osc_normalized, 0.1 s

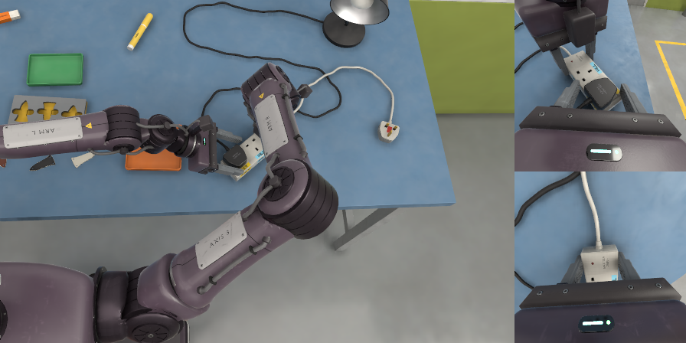R 470 -475 21, 0 -1 -100, -76 -65 0, 57. L 415 -395 48, -1 -83 -55, -100 1 0, 72. Camera 15 -307 999, 35 -13 -93, -7 -99 11

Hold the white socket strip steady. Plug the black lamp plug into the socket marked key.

[0.000, 0.000, 0.000, 0.000, 0.000, 0.000, 0.14, -0.001, 0.004, 0.004, 0.000, 0.000, 0.000, -0.36]
